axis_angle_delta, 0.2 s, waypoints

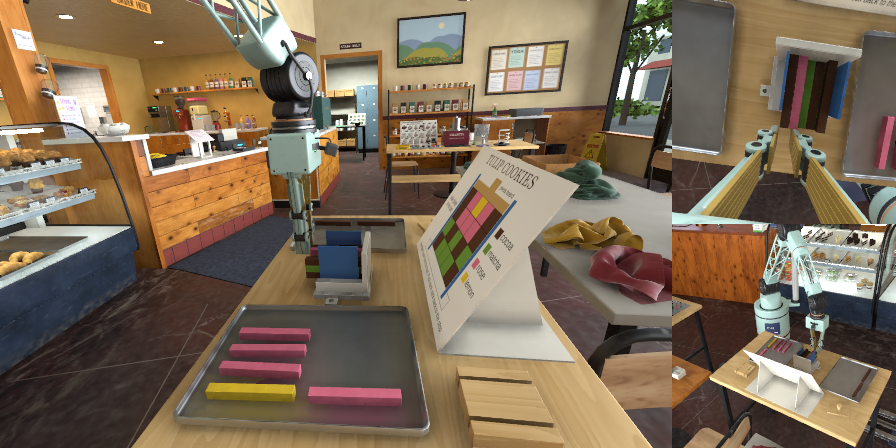R 703 302 87, 0 0 -100, -55 -83 0, 21. Base. Camera 489 -356 367, 38 86 -33, 90 -42 -5

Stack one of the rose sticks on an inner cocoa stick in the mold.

position: -0.5 0.2 0.2; rotation: -0.30 -0.93 0.21 0.1
base: 0.0 0.0 0.0
